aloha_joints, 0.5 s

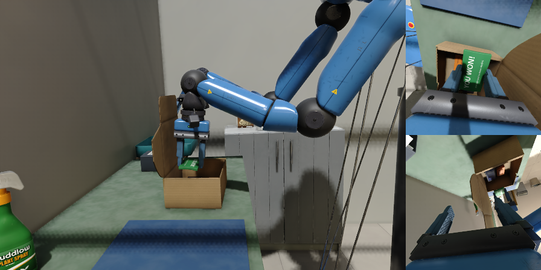R joints 16 29 91 51 -105 -64, 623 -195 237, 27 70 -66, -93 36 0, 94. L joints -16 25 90 -1 -109 -78, 578 82 124, 11 -1 -99, 99 -5 11, 50. Torso joints 677. Base. Camera 479 854 329, 8 -98 -16, -100 -7 -6
[-0.271, 0.439, 1.563, -0.021, -1.895, -1.354, 0.53, 0.274, 0.501, 1.584, 0.890, -1.836, -1.118, 1.00, 0.677, 0.000, 0.000, 0.000]

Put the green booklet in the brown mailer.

[-0.363, 0.572, 1.150, -0.004, -1.712, -1.296, 0.52, 0.274, 0.501, 1.586, 0.891, -1.836, -1.117, 1.00, 0.677, 0.000, 0.000, 0.000]
